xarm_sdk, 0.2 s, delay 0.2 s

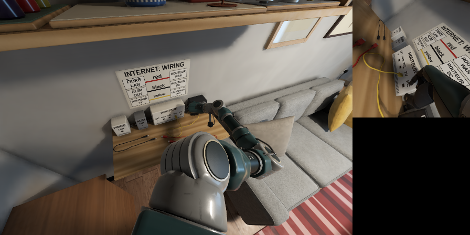R 131 -651 101, 37 -37 -85, 93 11 35, 14, tips 15 27 124, 15 67 126, 6 43 73, -10 41 65, -22 40 59. Base. Head -75 48. Camera 68 -82 690, 17 -64 -74, -97 -26 0
arm.set_servo_cartesian([130.6, -651.0, 100.7, 157.6, 22.6, 88.0])
arm.set_gripper_position(120)
arm.move_thumb(14.9, 26.8, 124.4)
arm.move_index(14.9, 67.3, 125.6)
arm.move_middle(6.3, 43.4, 73.4)
arm.move_ring(-9.6, 40.5, 65.3)
arm.move_little(-21.8, 39.8, 58.6)
base.move(0.0, 0.0, 0.0)
head.move(-75.0, 47.9)

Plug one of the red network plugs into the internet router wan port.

arm.set_servo_cartesian([163.7, -594.4, 98.0, 157.2, 6.2, 66.7])
arm.set_gripper_position(119)
arm.move_thumb(14.5, 26.6, 124.4)
arm.move_index(14.7, 67.2, 125.1)
arm.move_middle(6.2, 43.6, 73.8)
arm.move_ring(-9.6, 40.5, 66.2)
arm.move_little(-21.3, 39.3, 59.4)
base.move(0.1, -0.1, 0.0)
